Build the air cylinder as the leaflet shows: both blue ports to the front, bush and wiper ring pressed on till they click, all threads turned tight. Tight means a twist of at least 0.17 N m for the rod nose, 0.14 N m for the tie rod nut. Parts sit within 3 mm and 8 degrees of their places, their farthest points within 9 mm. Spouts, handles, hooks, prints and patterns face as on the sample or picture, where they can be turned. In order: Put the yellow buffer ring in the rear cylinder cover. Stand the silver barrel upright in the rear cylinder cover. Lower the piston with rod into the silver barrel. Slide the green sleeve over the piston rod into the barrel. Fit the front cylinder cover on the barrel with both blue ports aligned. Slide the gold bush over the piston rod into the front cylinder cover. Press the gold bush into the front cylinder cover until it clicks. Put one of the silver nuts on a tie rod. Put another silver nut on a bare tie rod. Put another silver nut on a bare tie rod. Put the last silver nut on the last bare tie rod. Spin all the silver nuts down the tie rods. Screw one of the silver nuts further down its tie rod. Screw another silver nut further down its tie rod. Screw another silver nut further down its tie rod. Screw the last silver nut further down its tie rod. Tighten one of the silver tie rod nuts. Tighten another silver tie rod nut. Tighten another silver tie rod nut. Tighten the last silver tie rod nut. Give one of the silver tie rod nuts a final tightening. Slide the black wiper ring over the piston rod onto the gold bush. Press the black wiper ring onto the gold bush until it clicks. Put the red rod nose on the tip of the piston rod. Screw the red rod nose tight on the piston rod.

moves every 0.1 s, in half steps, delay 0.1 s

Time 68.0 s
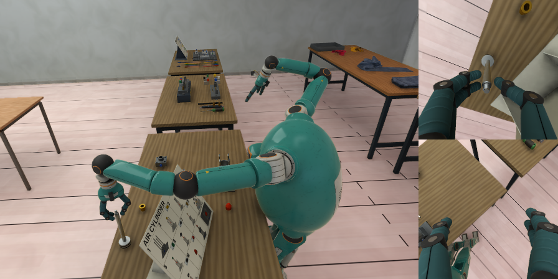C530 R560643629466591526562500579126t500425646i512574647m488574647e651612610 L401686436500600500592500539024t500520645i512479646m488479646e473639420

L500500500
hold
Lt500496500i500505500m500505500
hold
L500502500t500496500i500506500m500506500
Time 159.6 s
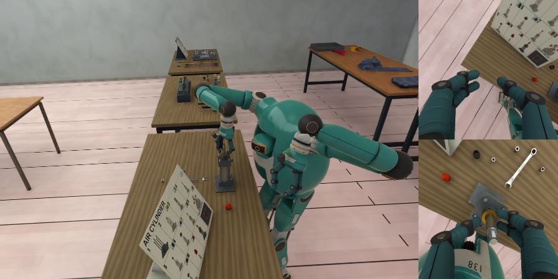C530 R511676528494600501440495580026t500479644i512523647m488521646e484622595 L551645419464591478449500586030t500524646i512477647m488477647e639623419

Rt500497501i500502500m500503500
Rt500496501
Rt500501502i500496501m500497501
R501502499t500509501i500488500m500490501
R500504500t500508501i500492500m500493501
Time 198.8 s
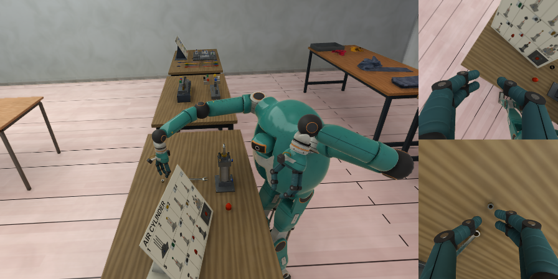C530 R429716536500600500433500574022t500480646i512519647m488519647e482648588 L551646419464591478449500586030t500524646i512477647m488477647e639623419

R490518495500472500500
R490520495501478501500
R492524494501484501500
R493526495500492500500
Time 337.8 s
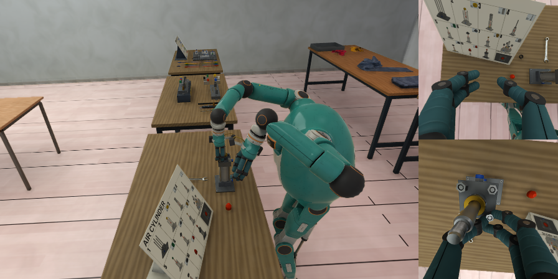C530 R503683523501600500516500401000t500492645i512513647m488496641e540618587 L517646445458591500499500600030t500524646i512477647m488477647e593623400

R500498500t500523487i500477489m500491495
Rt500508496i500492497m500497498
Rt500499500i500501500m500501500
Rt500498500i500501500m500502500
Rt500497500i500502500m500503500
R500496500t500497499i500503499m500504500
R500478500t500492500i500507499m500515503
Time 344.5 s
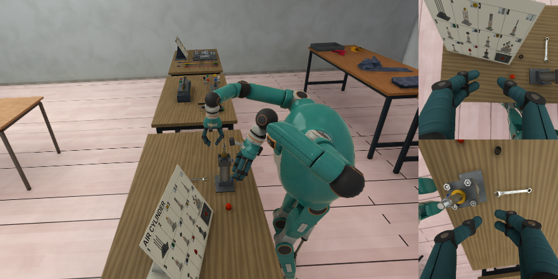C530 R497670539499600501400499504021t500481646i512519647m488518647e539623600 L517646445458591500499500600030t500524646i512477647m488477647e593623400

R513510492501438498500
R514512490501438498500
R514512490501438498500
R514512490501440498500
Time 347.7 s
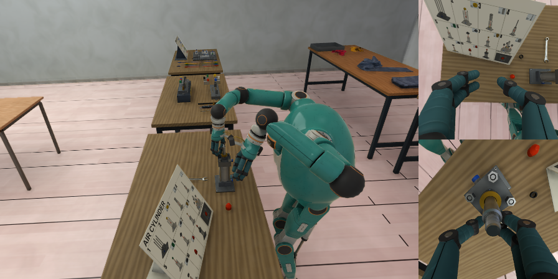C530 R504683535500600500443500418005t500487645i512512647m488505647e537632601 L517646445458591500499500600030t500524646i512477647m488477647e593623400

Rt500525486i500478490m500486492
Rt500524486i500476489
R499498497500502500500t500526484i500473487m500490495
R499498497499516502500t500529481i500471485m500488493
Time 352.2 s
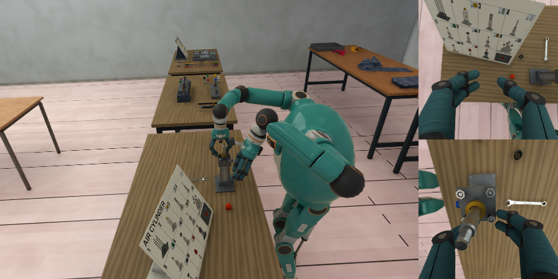C530 R506683534500600499400500491027t500477646i512521647m488520647e538631602 L517645445458591500499500600030t500524646i512477647m488477647e593623400

R493500502503428499500
R496500499500428500500t500503499i500499500
R496500499500434500500
R498500499500460500500
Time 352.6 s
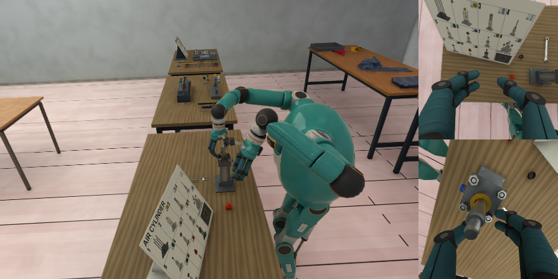C530 R504683535500600500419500442023t500479646i512519646m488519647e537632601 L517646445458591500499500600030t500524646i512477647m488477647e593623400

R500500500501486498500
hold
hold
R499502502t500505500i500496500m500495500
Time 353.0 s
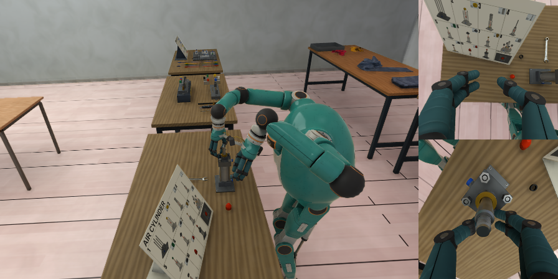C530 R504683535501600500431500428022t500480646i512519646m488519647e537632601 L517646445458591500499500600030t500524646i512477647m488477647e593623400

Ri500495500
Rt500505500i500495500m500495500
Rt500505500i500495500m500494500
Rt500505500i500495500m500495500
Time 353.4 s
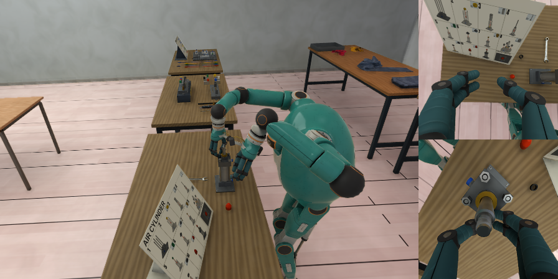C530 R504683535500600500430500428012t500485646i512514647m488514647e537632601 L517646445458591500499500600030t500524646i512477647m488477647e593623400

Rt500503500i500495500m500494500
Rt500500499i500499500m500494500
Rm500494499
Rt500508497i500494498m500496498
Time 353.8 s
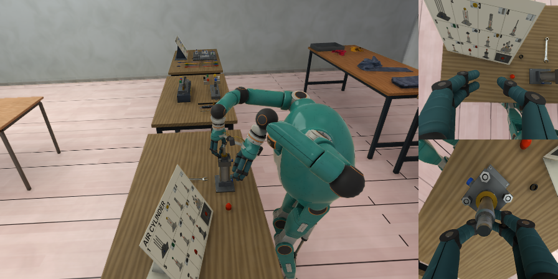C530 R504683535500600500430500428006t500486646i512512647m488508647e537632601 L517646445458591500499500600030t500524646i512477647m488477647e593623400

Rt500521490i500484493m500488493
Rt500531482i500475487m500481488
R498500499t500532480i500473485m500481488
Rt500530481i500472485m500487492
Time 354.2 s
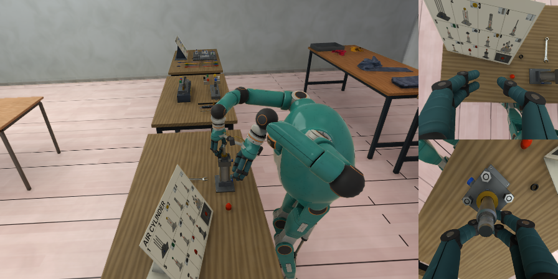C530 R504683535501600500430501428000t500491644i512511647m488496641e537632601 L517645445458591500499500600030t500524646i512477647m488477647e593623400

R499500497499502502500
R499500497499514502500
R499500497499528502500
R499500497499536502500
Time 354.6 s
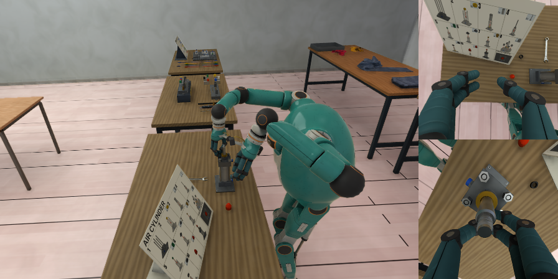C530 R504683535500600500423500436000t500491644i512511647m488495640e537632602 L517645445458591500499500600030t500524646i512477647m488477647e593623400

R499500497500536500500
R499500497500536500500
R499500497500536500500
R498500499500498500500
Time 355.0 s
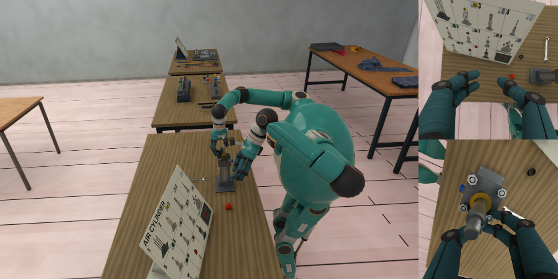C530 R504683535500600500411500455000t500491644i512511647m488495640e537632602 L517645445458591500499500600030t500524646i512477647m488477647e593623400

hold
Ri500471484
hold
hold
R498500499500510500500
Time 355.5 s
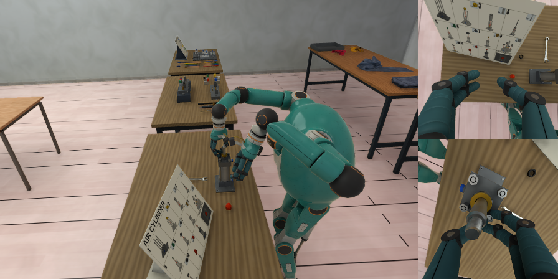C530 R504683535500600500413500451000t500491644i512511647m488495640e537632602 L517646445458591500499500600030t500524646i512477647m488477647e593623400

R500500500500518500500
R500500500500514500500
hold
R498500499t500528482
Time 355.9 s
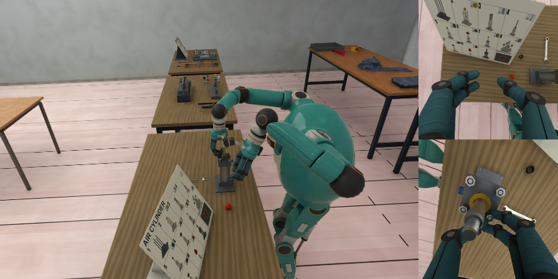C530 R505683535500600500409500459000t500491644i512512647m488495640e537632603 L517646445458591500499500600030t500524646i512477647m488477647e593623400

hold
Rt500522488i500477489m500492496 L497500501t500504500i500496500m500496500
Rt500508497i500492497m500497499 L493494508501504498500t500505500i500495500m500495500
R500498500t500499500i500501500m500501500 L486490519499506496500
Rt500498500i500502500m500502500 L474506536499508496500
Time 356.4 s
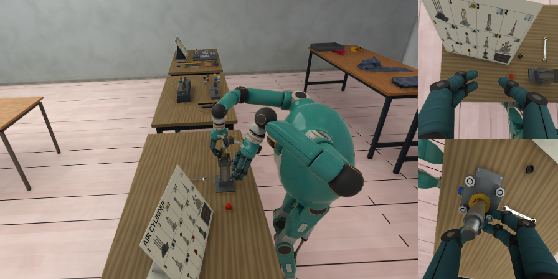C530 R505683535500600500409500459000t500490645i512513647m488496641e537632603 L515644447459591501501500600039t500528646i512473647m488473647e590621401

Rt500498499i500503499m500503499 L463530551499512496500
Rt500497499i500503499m500504500 L455548561496524492500
R500496500t500494500i500506499m500515503 L452558567492534491500
R500480500t500494501i500506500m500517505 L452566567491534495500
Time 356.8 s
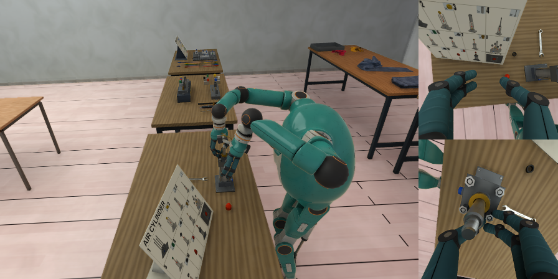C530 R505683535500600500409500459004t500487644i512516647m488500641e537632602 L508652457464593503515502599040t500529646i512472647m488472647e582617404

R501460498500502500500t500495501i500502500m500515505 L454568567493528502500
R502448501498510499500m500509503 L456568566496524507500
R503444505496518499500m500505501 L456568566496522507500
R509454524496524501500m500503501 L454568567496522505500e434490538
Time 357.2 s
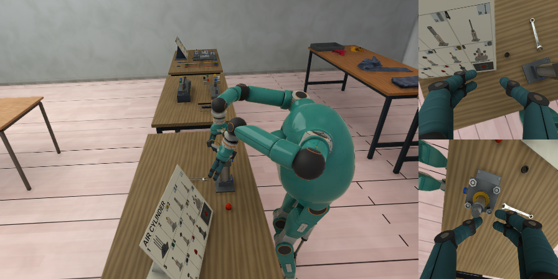C530 R505673536500600499406500466020t500481645i512519646m488517646e538626602 L496669474463593506536509593040t500529646i512472647m488472647e563613412

R517466545493530502500 L452568567497522501500e429498547
R526476565487540507500 L454566567495522496500e425504552
R534478580484550512500 L454570565495524490500
R540478592481554515500 L455574561491528482500
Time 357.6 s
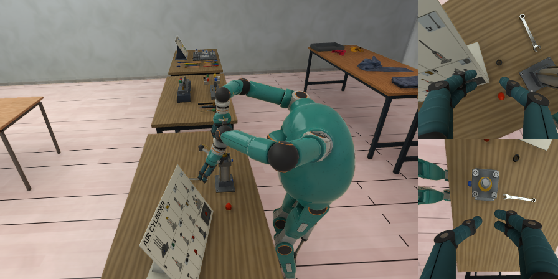C530 R509667546495600492401494490021t500481645i512519646m488518647e541624614 L487682487466594508550510586040t500529646i512472647m488472647e551613420

R541482597478552516500 L459576556489532474500
R542482599481550515500 L467580544489530469500
R542480599484552512500 L478584531489526469500
R541480597484552510500 L496580507489522476500
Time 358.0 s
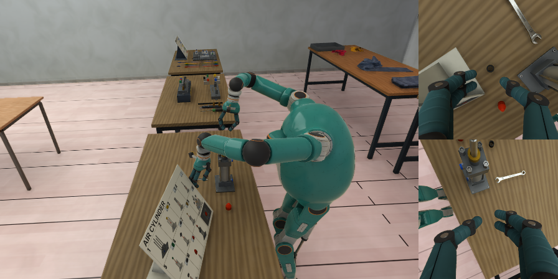C530 R517662568478596483406484531021t500481645i512519646m488518647e555624642 L479700498488599506569504572040t500529646i512472647m488472647e533620437

R543480597486550506500 L511572487490518484500e478532522
R543480597487550500500e605484573 L520556475494516492500e496518499
R541480597488552498500 L521540473495512494500
R539478596489552496500 L514518481
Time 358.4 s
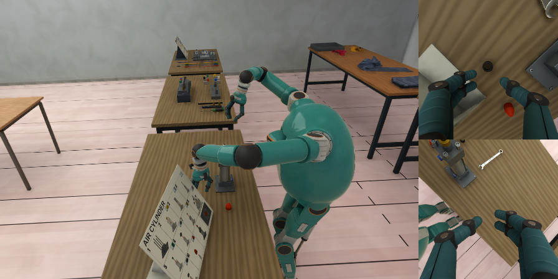C530 R526657589468593484426486566021t500481645i512519646m488518647e576622661 L482714495499600501579500562040t500529646i512472647m488472647e527627443

R539482596491552495500 L507508492
R538480598491552495500
R539480596491552495500
R539480596493554496500 L500500500
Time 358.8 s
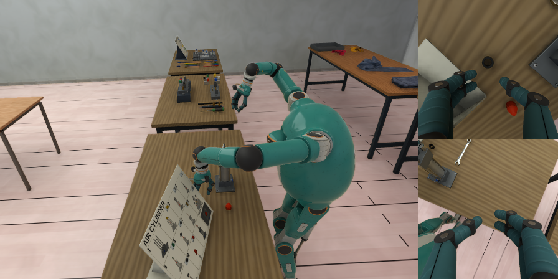C530 R536653613465593490462495592021t500481645i512519646m488518647e606618671 L483716493500600500579500561040t500529646i512472647m488472647e528628442

R539480596494554498500
R539480596496552501500
R539480596497552503500
R538480594500552506500
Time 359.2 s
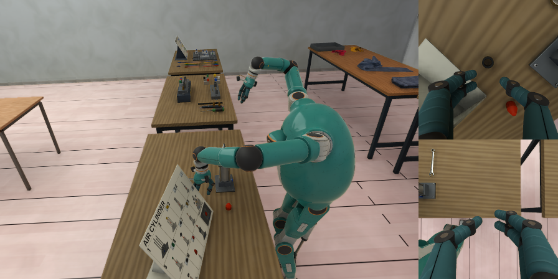C530 R543649632463593500496499600021t500481645i512519646m488518647e623616671 L483716493500600500579500561040t500529646i512472647m488472647e528628442

R536482587502548507500e574496484 L500500500500502500500
R530484572502540507500e557500486
R522488551501528504500e537500489
R511494526501516503500e519500493
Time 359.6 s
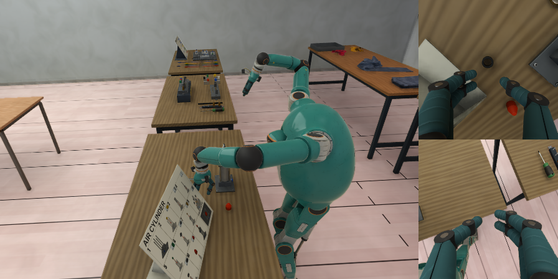C530 R551644651460591513531500595021t500481645i512519646m488518647e641615667 L483715493500600500580500560040t500529646i512472647m488472647e528628442

R501500509
hold
hold
L493510508t500499500i500501500m500501500
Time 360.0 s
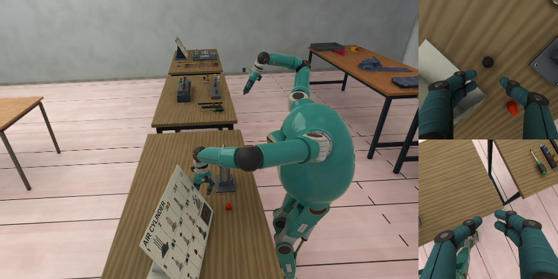C530 R551644652460591515533500594021t500481645i512519646m488518647e642615666 L483716493500600500580500560040t500529646i512472647m488472647e528628442

L486522517t500495499i500504499m500504499
L485532522499498502500t500499500i500501500m500501500
R500500500 L485538520t500494499i500504499m500504499
L490534512t500501500i500500501m500500501
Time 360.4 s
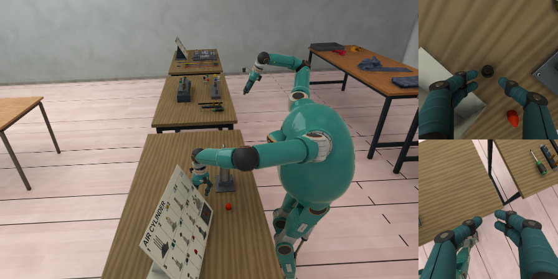C530 R551644652460591515533499594021t500481645i512519646m488518647e642615666 L480722497500600500579500561035t500526645i512474646m488474646e525633447

L496524505
L499512502i500499500m500499500
L500504500
hold
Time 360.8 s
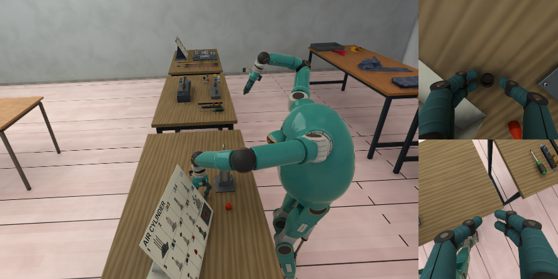C530 R551644652460591515533499594021t500481645i512519646m488518647e642615666 L479725498499600500579501561036t500527645i512474646m488474646e524635448

hold
L501502498t500497500i500504500m500504500
L501504498t500496500
Li500504500m500504500
Lt500496500i500504500m500504500
Lt500496500i500504500m500504500
Lt500496500i500504500m500504500
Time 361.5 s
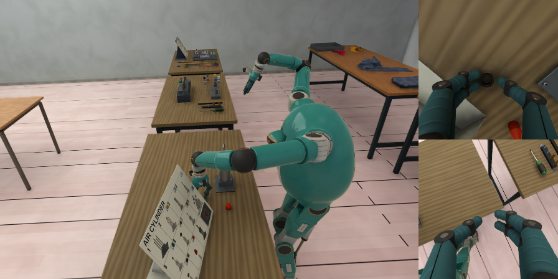C530 R551644652460591515533499594021t500481645i512519646m488518647e642615666 L480725498500600500579500561029t500525645i512478646m488479646e524635448

Lt500496500i500504500m500504500
Lt500496500i500504500m500504500
Lt500496500i500504500m500504500
Lt500495500i500504500m500504500
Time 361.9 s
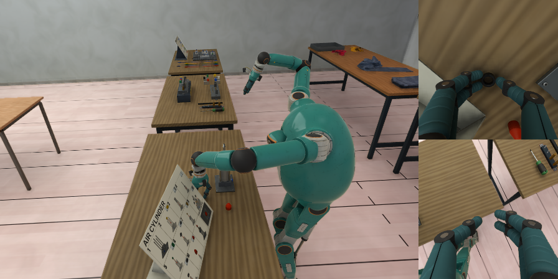C530 R551644652460591515533499594021t500481645i512519646m488518647e642615666 L480725498500600500579500561021t500522646i512484646m488484647e524635448

Lt500500499i500504500m500499500
L499502497t500497499i500501499m500502499
L504484499t500492497i500504498m500505498
L514460502t500487496i500507497m500509497
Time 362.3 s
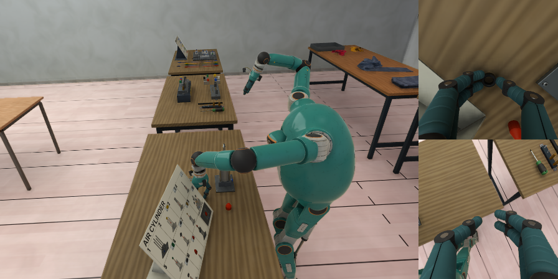C530 R551644652460591515533499594021t500481645i512519646m488518647e642615666 L480724498500600500579500561019t500521645i512485646m488485646e524634447

L532436512501496504500t500491497i500506498m500507498
L551424518501492511500e525440474
L560416521505492525500e537430461
L567416521510492535500e547436452
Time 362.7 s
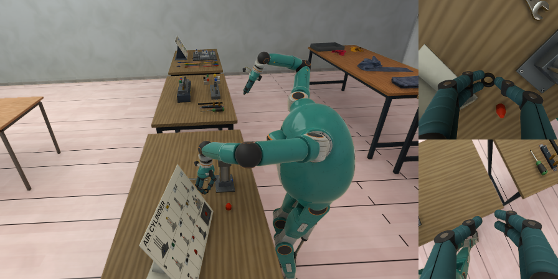C530 R551644652460591515533499594021t500481645i512519646m488518647e642615666 L488711501493600501577505564017t500519645i512485646m488485646e527626444

L569416522513492538500e550444453
L567416521513492531500i500507497m500508497
L564418522510492516500
L562420522504492501500t500491497m500509497
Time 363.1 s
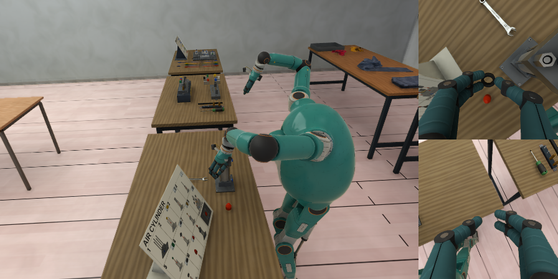C530 R551644652460591515533499594021t500481645i512519646m488518647e642614666 L502692506468594508570518569017t500519645i512486646m488485646e538613434

L557416524498490485500t500489496i500508497
L557414526494490471500t500488496m500510497
L550414533489488463500e494452551
L542418540485486462500e485454567
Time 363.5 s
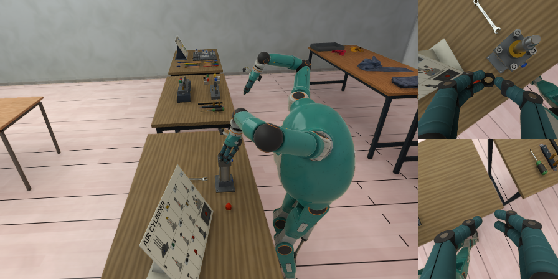C530 R551644652460591515533499594021t500481645i512519646m488518647e642614666 L515673511480598504566510574017t500519645i512486646m488485646e542604435

L525430548488490473500e483464568
L506450548494494486500e483478560
L484472543497496495500e486486550
L475488534498496499500
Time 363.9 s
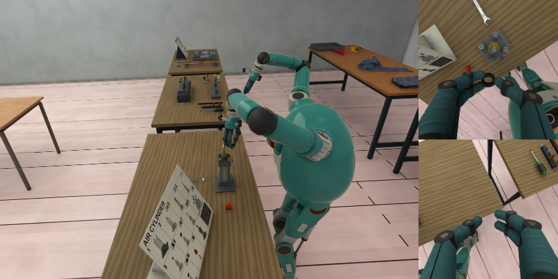C530 R551644652460591515533499594021t500481645i512519646m488518647e642615666 L519660521497600497563505578017t500519645i512486646m488485646e538597449

L481500521
hold
L498500499
hold
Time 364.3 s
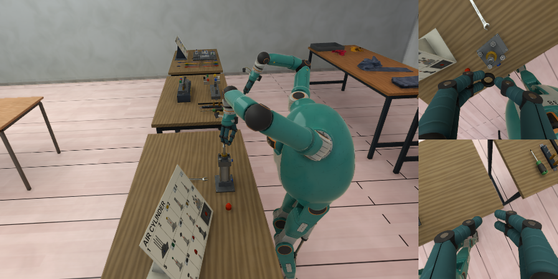C530 R551644652460591515533499594021t500481645i512519646m488518647e642614666 L516659525497600496562505579017t500519645i512486646m488485647e536596455

hold
hold
L486502512503498499500
L474504523506498495500
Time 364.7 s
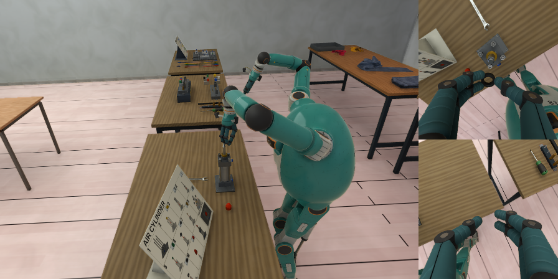C530 R551644652460591515533499594021t500481645i512519646m488518647e642614666 L515659525497600497561504579017t500519645i512486646m488485647e536596456

L474514523506500495500
L479524519504500499500
L491530510
L497530501502500501500
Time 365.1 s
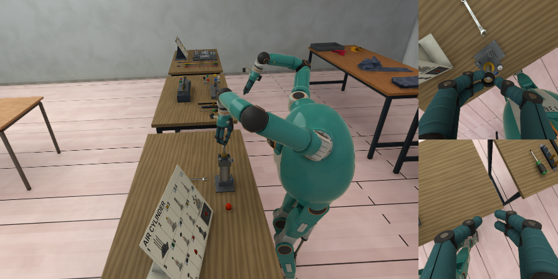C530 R551644652460591515533499594021t500481645i512519646m488518647e642614666 L510663529499600500561501579017t500519645i512486646m488485647e533599458

L500528500
L500522500t500489496i500508498m500511496
L500512500
hold
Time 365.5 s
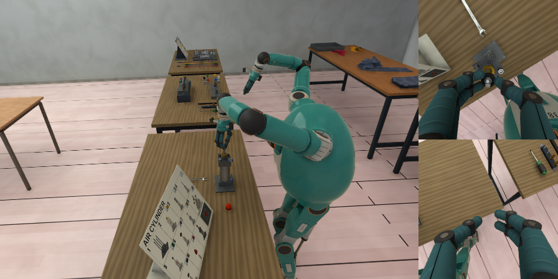C530 R551644652460591515533499594021t500481645i512519646m488518647e642614666 L510668529499600500561500579017t500519645i512486646m488485646e532601458

hold
L502512501
L502524501
L500532500
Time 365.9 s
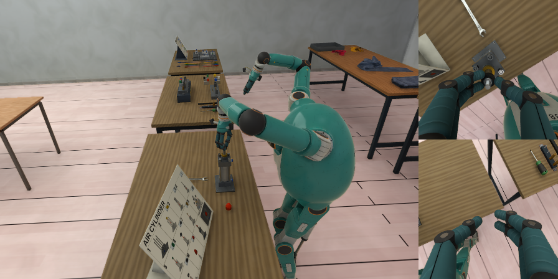C530 R551644652460591515533499594021t500481645i512519646m488518647e642614666 L511670529499600500561501579017t500519645i512486646m488485646e532602458

L500532500
L500526500e497504503
L500518500
L500508500
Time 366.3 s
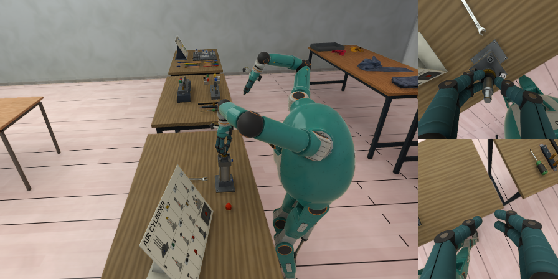C530 R551644652460591515533499594021t500481645i512519646m488518647e642614666 L510676529499600500561501579017t500519645i512486646m488485646e530604459

L500504500
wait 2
L500500500t500495499i500504499m500505498
Lt500499500i500501500m500501500
Lt500501500i500498500m500498500
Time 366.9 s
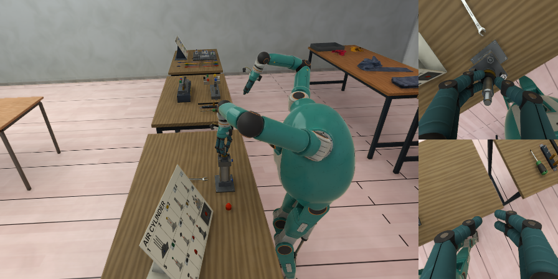C530 R551644652460591515533499594021t500481645i512519646m488518647e642614666 L510676529499600500561501579017t500519645i512486646m488485646e530604459

L502500501t500502500i500497500m500497500
Lt500504500i500496500m500496500
L500498500i500496500m500496500
L500484500t500502500
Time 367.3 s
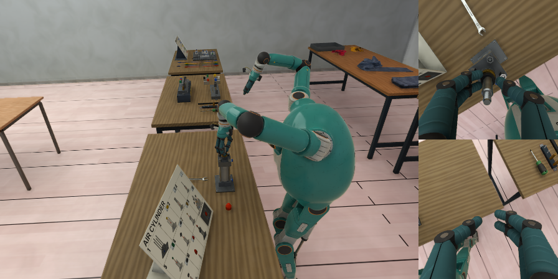C530 R551644652460591515533499594021t500481645i512519646m488518647e642614666 L511676529499600500561501579025t500524646i512482647m488481647e530604459

L498472499t500499500i500496500m500496500
L500478500t500499500
hold
Lt500501500
